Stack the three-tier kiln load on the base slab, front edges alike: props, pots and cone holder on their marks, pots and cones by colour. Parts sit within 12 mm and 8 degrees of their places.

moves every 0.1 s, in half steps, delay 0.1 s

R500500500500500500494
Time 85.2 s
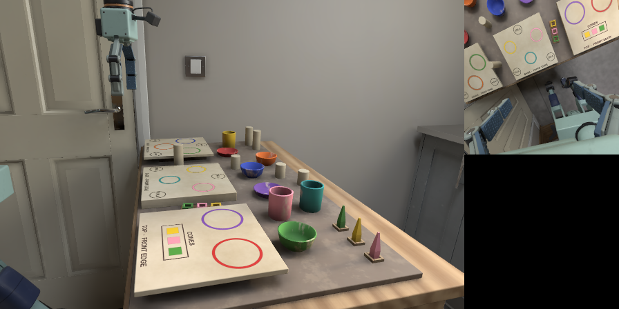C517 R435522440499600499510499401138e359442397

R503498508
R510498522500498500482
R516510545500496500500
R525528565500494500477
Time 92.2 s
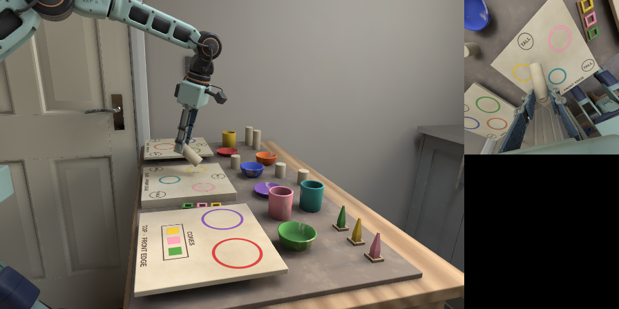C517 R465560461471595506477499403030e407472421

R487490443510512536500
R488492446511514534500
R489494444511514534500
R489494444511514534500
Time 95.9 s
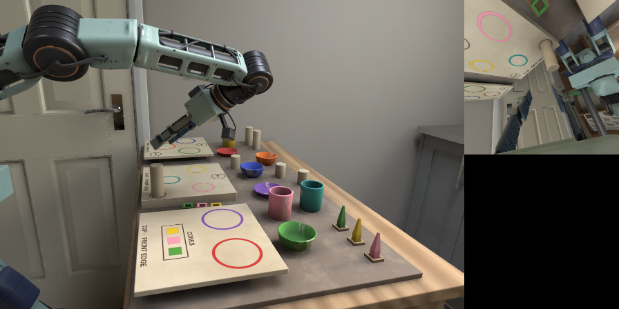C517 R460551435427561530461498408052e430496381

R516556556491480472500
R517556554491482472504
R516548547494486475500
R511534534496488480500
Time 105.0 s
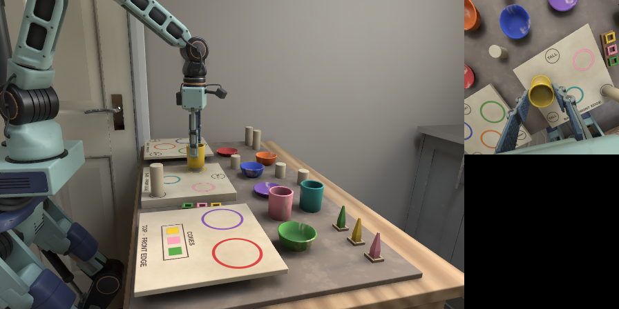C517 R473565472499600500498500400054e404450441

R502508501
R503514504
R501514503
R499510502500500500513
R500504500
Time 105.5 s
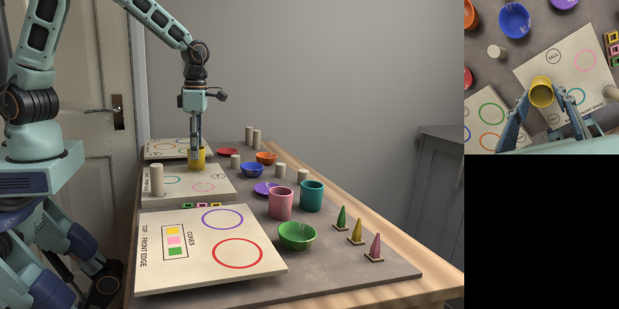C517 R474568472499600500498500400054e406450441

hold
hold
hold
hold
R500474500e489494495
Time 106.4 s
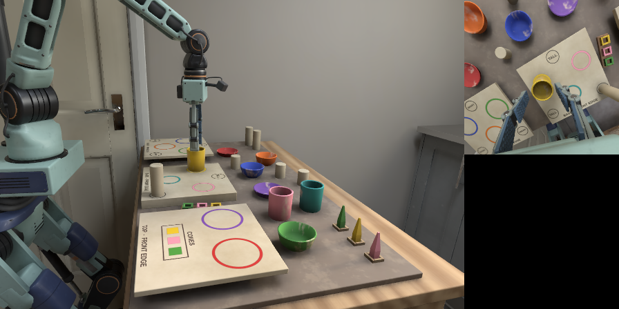C517 R474558473500600500498500400067e402448442

R552488584501488489496
R559504596501486487500
R558506598502486486500
R558508598502486486500
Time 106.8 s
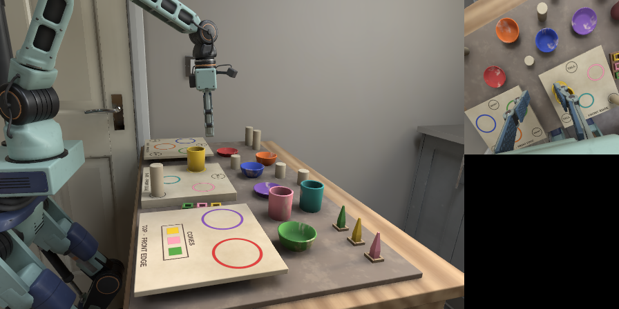C517 R485553490507600500507500400062e409451446

R558510598502486486495
R557508595502486486500e549536536
R557508595503486484500e548540540
R560508599505486485500
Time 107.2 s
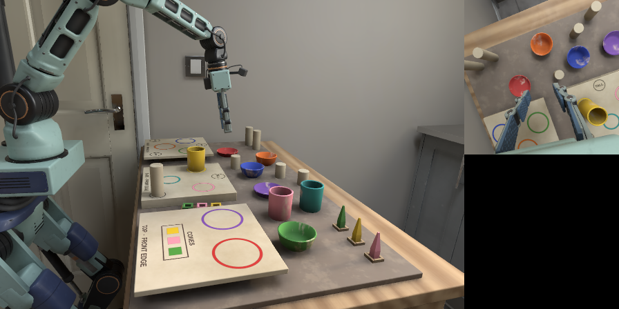C517 R497555511517599502517499402057e421459454

R558508598505486485496
R558508598505486485500
R559508596505486485500
R556508592505486485500
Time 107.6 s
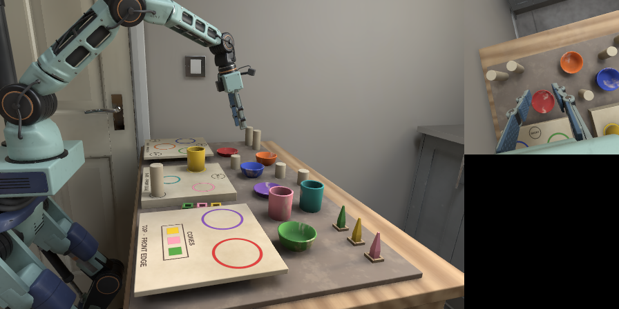C517 R510557532526596507527500404053e431469466

R552512584506486487500
R539516558504490491500
R527520532503496493497
R514512513
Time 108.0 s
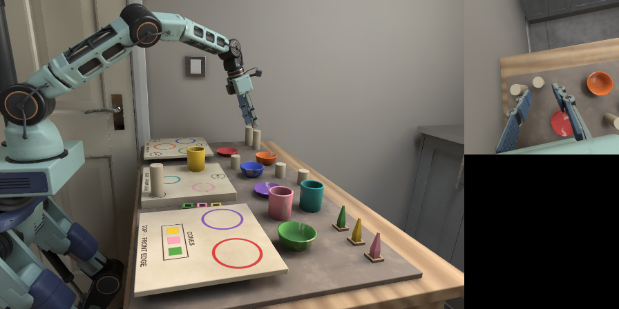C517 R520560549532594512536500407053e437481477

hold
R501500498
hold
hold
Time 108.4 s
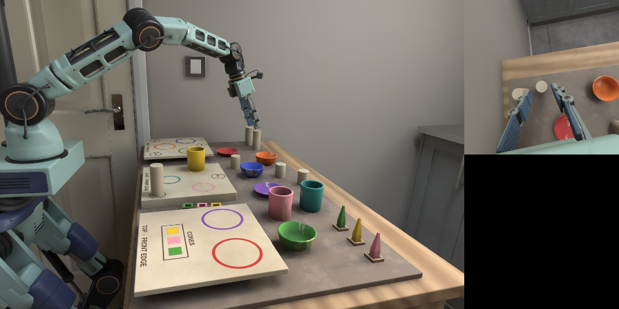C517 R522561551534593514536500407050e437482478

hold
R506516501
R512532503500498500500
R517542506
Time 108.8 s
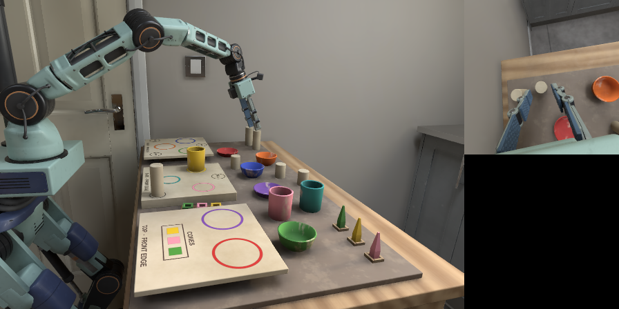C517 R523563551534593514536500407050e438483479

R516540508
R511532505
R507520503
hold
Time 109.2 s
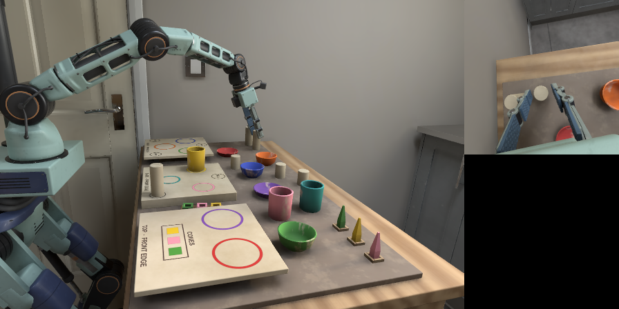C517 R525571552534593514537500407050e440488481

hold
R500498500500500500460
R500500500500500500460
R500500500500500500460
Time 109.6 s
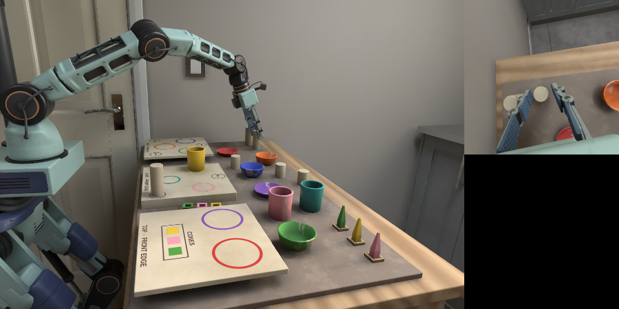C517 R526571552534593514537500407048e441489481

R500500500500500500460
R500500500500500500468
hold
hold
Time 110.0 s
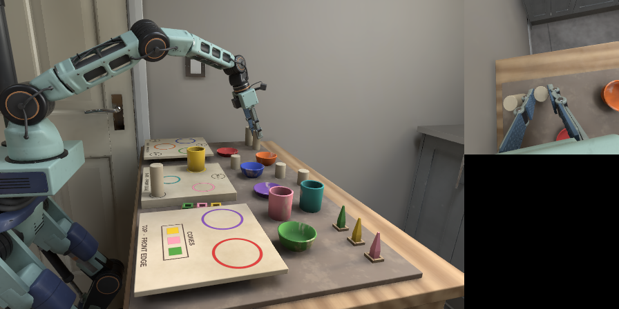C517 R526572552534593514537500407031e441489481

hold
R498476495
R494452484e493474481
R484438455e485450456
R474442428e476432434
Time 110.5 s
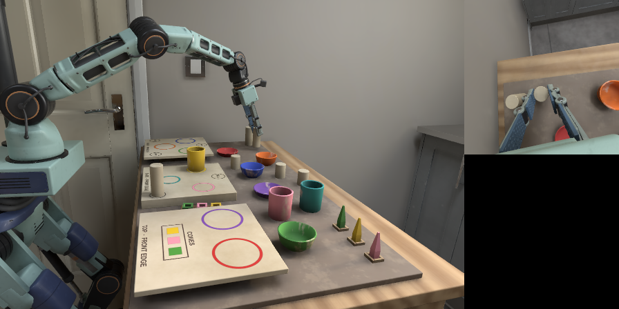C517 R525567551534593514537500407031e440486479

R466452407e466424420
R463468399499500502500e460430420
R461484398e458440425
R460488396e454444428
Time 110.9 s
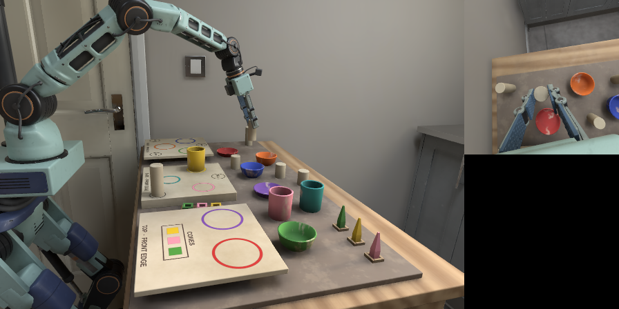C517 R519557533535593514537500407031e433471463

R459492393e450450433
R460496396e449458439
R462502396
R462502396
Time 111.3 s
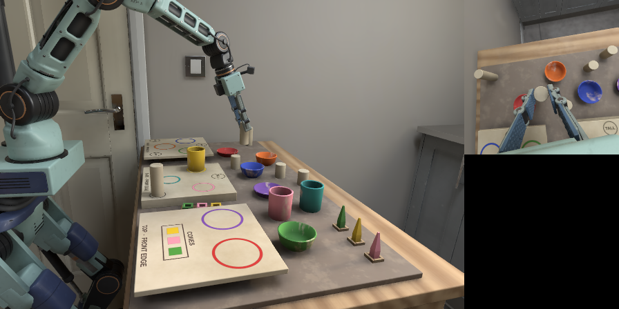C517 R510555510535593514537500407031e421459448

R461502394
R461504394
R460506396
R461510398e451482459
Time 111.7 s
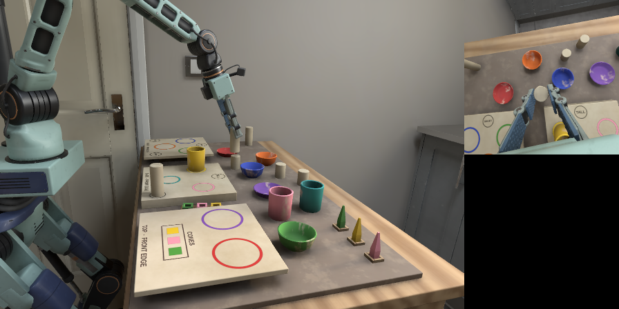C517 R502555487535593514537501407031e408452438

R462514396e452488460
R466518403e459492465
R472524423e473498472
R482524450e489500482
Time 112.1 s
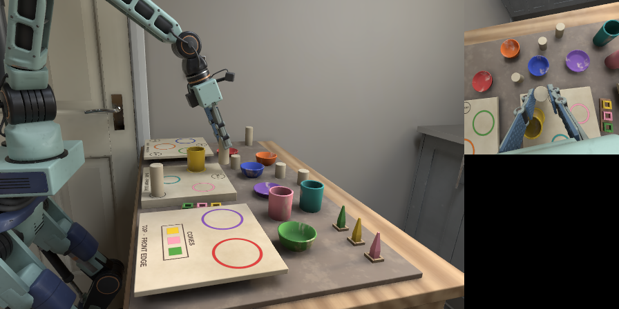C517 R494558465534593515537501407031e398449430

R489518475e497502492
Re499500497
hold
hold
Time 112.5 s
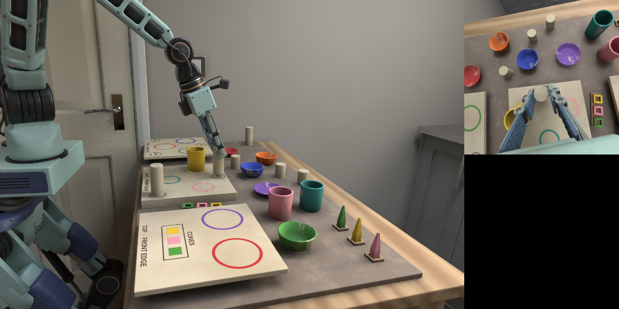C517 R491562458534593514537501407031e396449427

hold
R500508500
R500516500
R500514500
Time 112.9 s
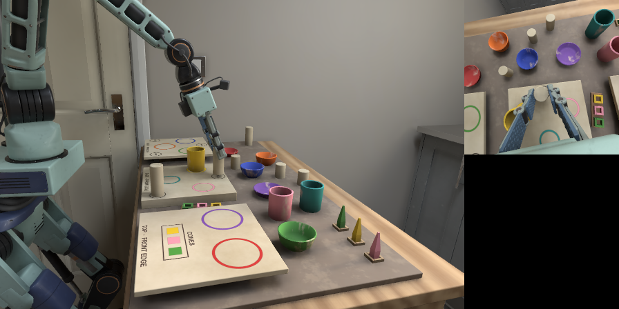C517 R491563459534593514537501407031e396449427

R500508500500500500512
hold
hold
R500500500
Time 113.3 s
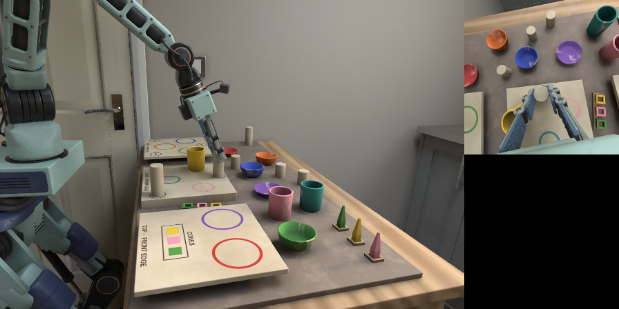C517 R491565459534593514537501407031e398450426

hold
hold
hold
hold
R493478497
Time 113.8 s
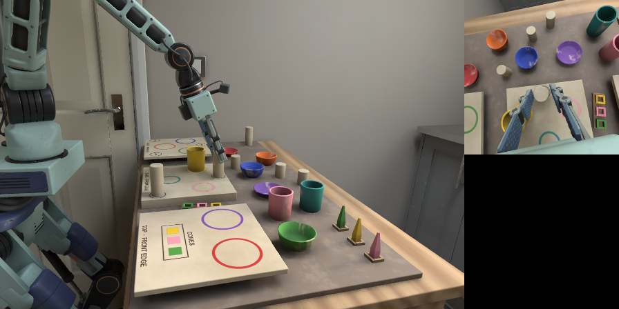C517 R491565459534593514537501407043e398450426

R485456495
R484450506
R491458524500498500500
R504470557500496500500
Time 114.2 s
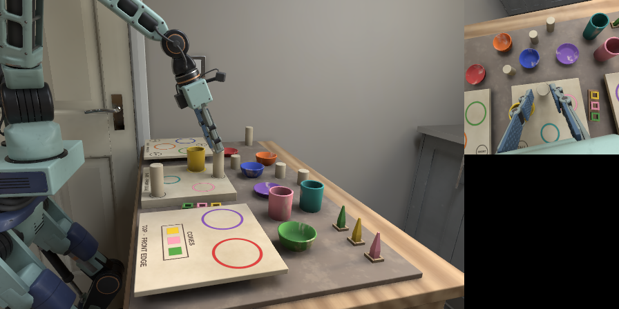C517 R488556459534593514537501407043e392447429

R515480586500494500500
R523490603499492502500
R524496604500492500503e551516517
R526498605501492498500e555518519
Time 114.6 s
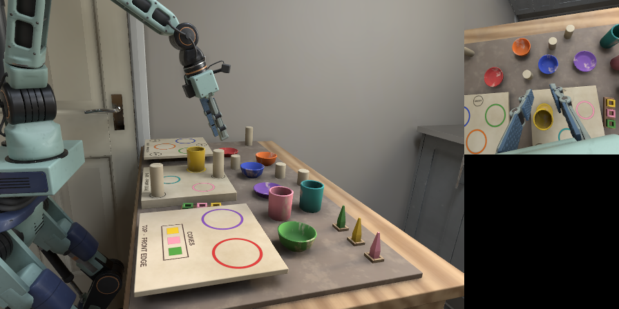C517 R492552478533593515542500409043e395447434

R526498605501492498500
R524498604500492500500
R524498604500494500500
R526498605503494499500
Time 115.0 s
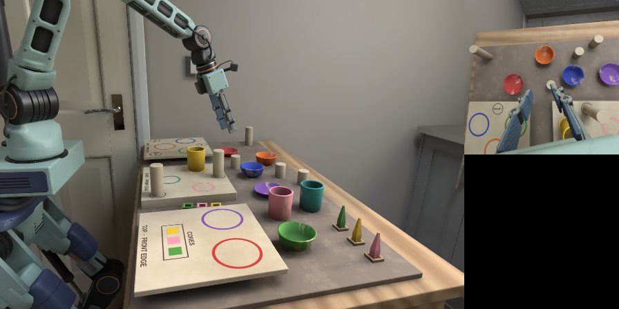C517 R497552500532593517547500412046e408451440

R526498605503492499500
R526500600501492498500
R525500602501492498503e552540549
R525502607501492498500e552544553
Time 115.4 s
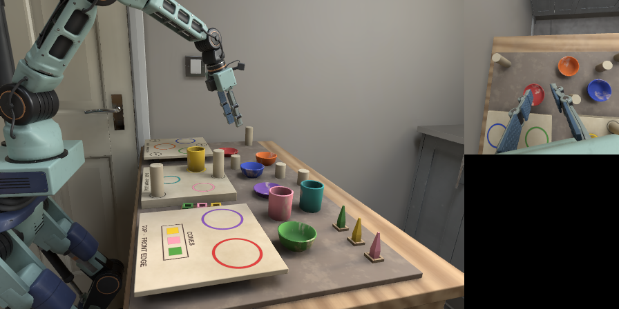C517 R503552523531593519551500414046e420458450

R528504601501494498500
R526508605501492498500
R527512603501492498500
R531516600503494499500
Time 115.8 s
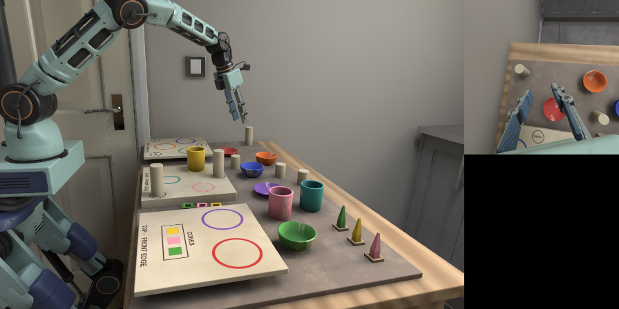C517 R508554546530593520556500417049e431469464

R530522596503494499500
R525530569501496498500
R519532544
R510518520501498498500
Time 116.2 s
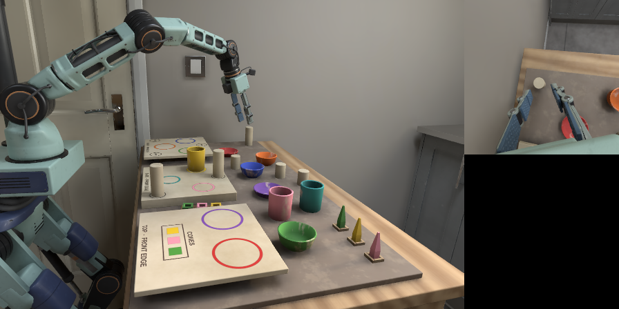C517 R514560563529593521559500419049e438483480

R504506506
hold
hold
hold
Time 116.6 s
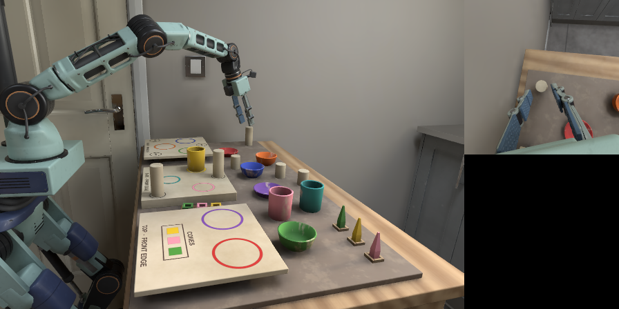C517 R515561565529593522560500420049e438486483

R507514503
R512530508
R515544511
R515542511503500499500
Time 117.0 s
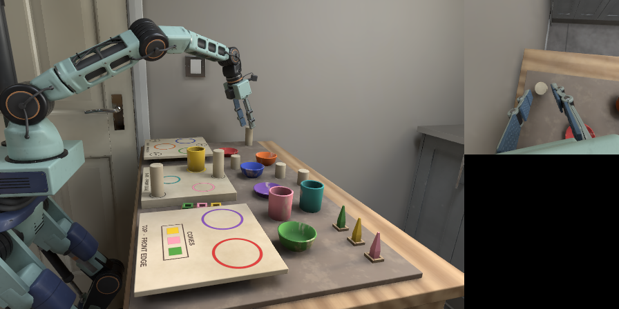C517 R517566566529593522560500420049e439488484

R509532509
R507518503
R504506502
hold
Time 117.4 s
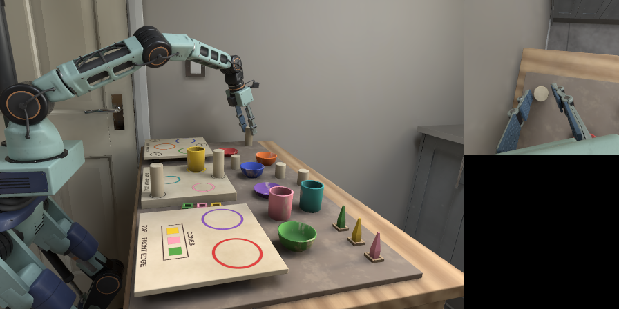C517 R519571567529593523560501420049e441493486

R500500500500500500460
R500500500500500500460
R500500500500500500460
R500500500500500500460
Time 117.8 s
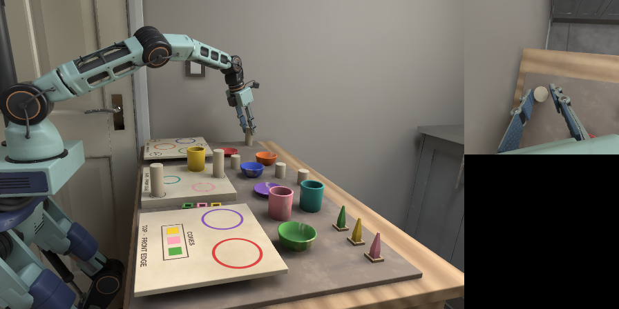C517 R519572567529593523560501420034e441493486

hold
hold
hold
hold
R496478494500498500500
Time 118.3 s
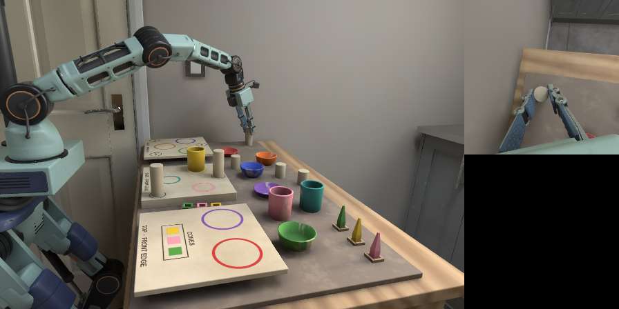C517 R519572567529593523560501420031e441493486

R488458483500494500500e497472474
R468446459500486500500e493444439
R450452437500476500500e487426410
R440464421500470500500
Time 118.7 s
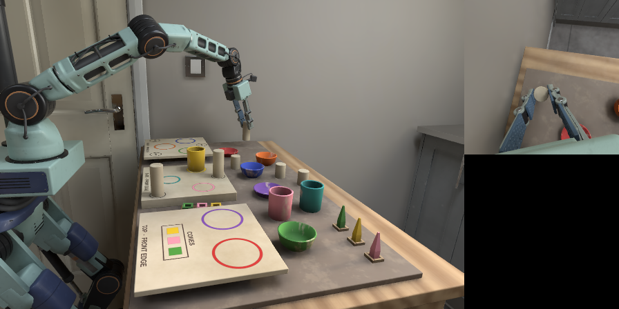C517 R514563562528593525565500424031e440487479

R435478417499466502500
R431486415498466504500
R431490415498466504500
R431496415499466502500
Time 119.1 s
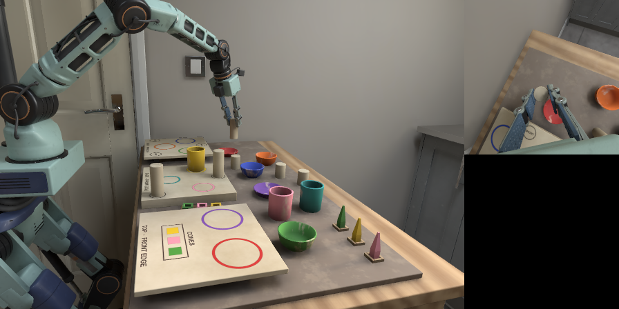C517 R500558544521593531582500442031e434472457

R432498413499466502500e470478402
R434500414499466502500
R434502414499466502500
R432502413498466504500
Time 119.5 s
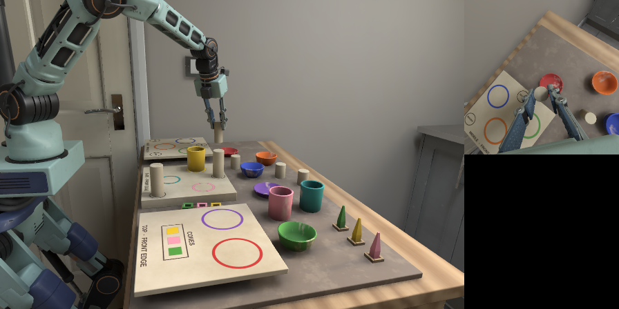C517 R486558525514593535593500464031e427465437

R432502413498466504500
R432502413501466503500
R432502413501464503500e461516409
R432502413499464502500e462522412
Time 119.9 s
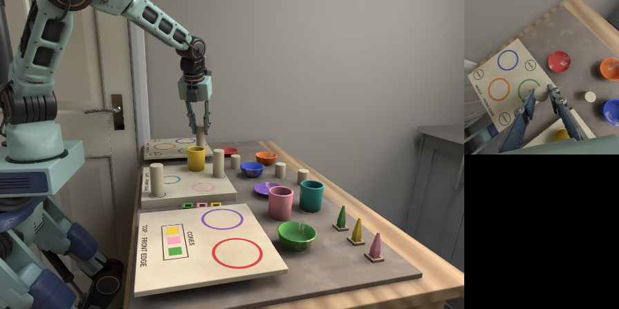C517 R472558507504593538599500488031e417464418

R434504414499466502500
R432504413501466503500
R432504413501466503500
R434506414499466502500
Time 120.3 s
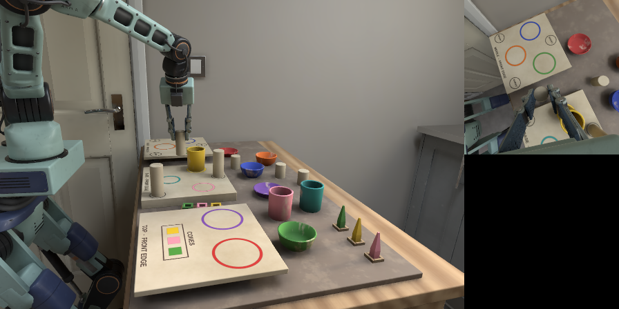C517 R457558488495592538599500513031e407469400

R435508417499466502500
R448510432499474502500
R463512452499480502500
R481508475
